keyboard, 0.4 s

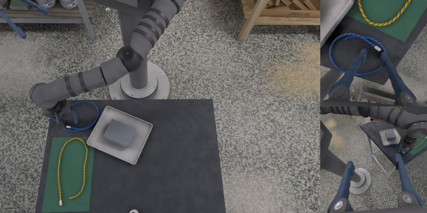R -467 739 634, 74 56 -38, -42 -6 -91, 124. L -382 1018 320, 3 100 -7, -97 1 -26, 42. Camera 1035, 3 93 36, 100 -4 0

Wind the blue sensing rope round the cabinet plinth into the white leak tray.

L> a3 s17 k1 q11 l1
